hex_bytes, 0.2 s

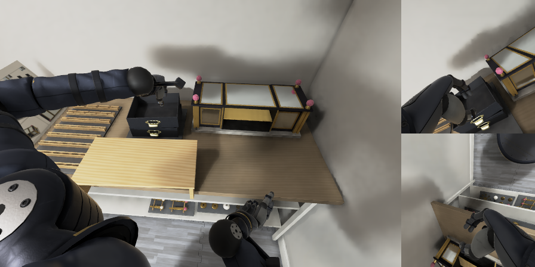R 209 536 235, 68 -3 74, 12 99 -7, 30, tips 15 24 124, 24 69 125, 6 69 125, -10 40 66, -21 39 59. L -145 404 572, 0 96 26, 2 26 -96, 30, tips 15 -25 124, 24 -69 125, 7 -70 126, -10 -40 66, -21 -39 60. Base. Head 34 46. Camera 672, 0 72 69, 100 0 0

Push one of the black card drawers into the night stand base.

800800800800800800AFD80080080080080080080080080080080080080080080061372B96A8727F37D4B09800800800800800800800800800800800800800800800800800800800800
